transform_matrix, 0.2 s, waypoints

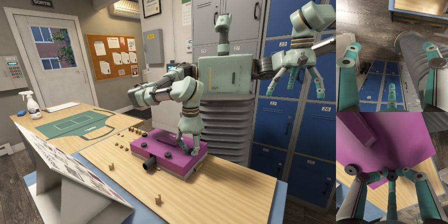R 486 -136 95, -1 -1 -100, 2 100 -1, 19, tips 0 -17 146, 16 9 146, -15 9 146. L 344 225 287, 0 0 -100, 21 -98 0, 142, tips 0 82 147, 71 -41 147, -71 -41 147. Base. Camera 1006 -72 445, -91 -25 -34, -24 97 -7
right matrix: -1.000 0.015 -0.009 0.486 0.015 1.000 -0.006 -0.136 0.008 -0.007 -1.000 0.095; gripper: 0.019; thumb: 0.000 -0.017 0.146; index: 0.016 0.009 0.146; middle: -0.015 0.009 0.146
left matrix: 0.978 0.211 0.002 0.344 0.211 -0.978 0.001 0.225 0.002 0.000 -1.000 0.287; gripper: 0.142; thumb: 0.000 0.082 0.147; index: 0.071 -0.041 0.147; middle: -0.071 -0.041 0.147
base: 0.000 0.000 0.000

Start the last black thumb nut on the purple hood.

right matrix: -0.825 0.565 -0.004 0.486 0.565 0.825 -0.005 -0.137 0.000 -0.007 -1.000 0.094; gripper: 0.004; thumb: 0.000 -0.005 0.140; index: 0.001 0.001 0.138; middle: 0.001 0.000 0.137
left matrix: 0.978 0.211 0.001 0.344 0.211 -0.978 0.002 0.225 0.002 -0.002 -1.000 0.287
